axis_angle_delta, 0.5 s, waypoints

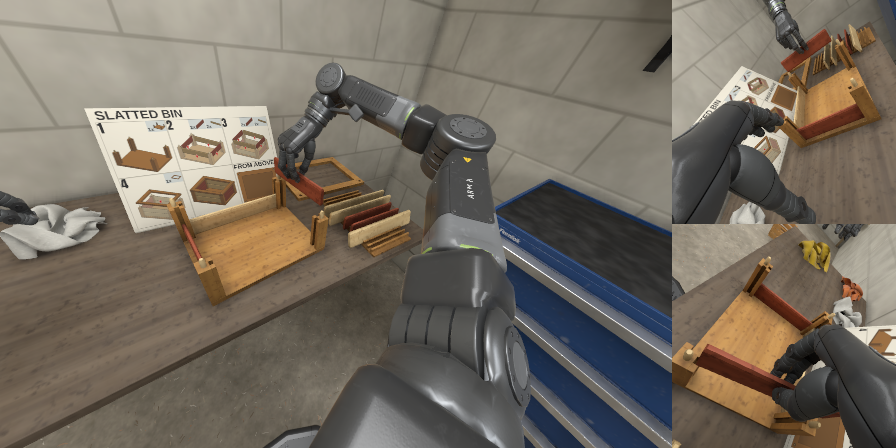R 476 -456 181, 0 -1 -100, 26 97 -1, 3, tips 12 37 124, 24 53 125, 4 56 125, -10 43 56, -22 42 51. L 578 22 213, 1 -35 -94, -2 94 -35, 96, tips 15 12 123, 21 -106 124, 4 -106 125, -13 -107 122, -28 -104 102. Base. Head -54 36. Camera 126 -73 476, 37 -66 -65, -80 -58 13

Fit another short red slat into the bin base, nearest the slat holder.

right position: 0.0 0.1 -1.7; rotation: 0.04 0.00 1.00 0.9; gripper: 0.0; thumb: 0.8 3.5 -1.7; index: -0.5 -1.7 -0.8; middle: 0.1 -1.7 -1.0; ring: 0.0 -0.1 0.0; little: 0.1 -0.1 0.0
left position: 0.0 -0.1 0.0
base: 0.0 0.0 0.0
head: 0.1 0.0
